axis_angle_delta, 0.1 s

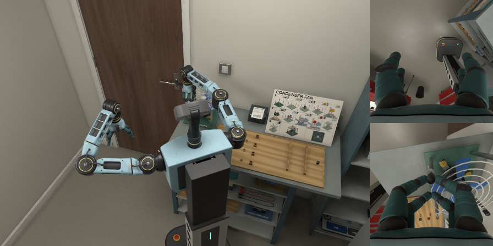R 622 -184 210, -4 -4 -100, 68 -74 0, 10, tips 19 -13 130, 19 13 131, -19 6 129, -19 -6 129. L 339 323 313, 0 0 -100, 0 -100 0, 112, tips 19 66 131, 19 -66 131, -19 -66 131, -19 66 131. Base. Camera -838 340 1457, 69 -23 -69, -35 -94 -4

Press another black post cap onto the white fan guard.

right position: 0.0 0.1 -0.8; rotation: -0.99 -0.16 -0.07 0.1; gripper: 0.0; thumb: 0.0 0.8 -0.3; index: 0.0 -1.3 -0.5; middle: 0.0 -0.5 -0.3; ring: 0.0 0.5 -0.3
left ring: 0.0 0.0 0.0
